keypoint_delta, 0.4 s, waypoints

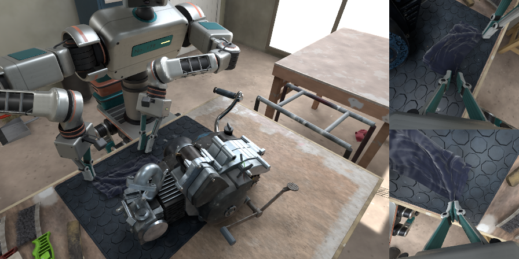R -313 631 523, 0 100 1, -19 0 -98, 1. L -155 618 644, -22 87 -44, -90 0 43, 18. Camera 654, 2 64 77, 100 -3 0

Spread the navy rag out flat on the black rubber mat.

R500500500499500496501500505 L499505499501499499501499499
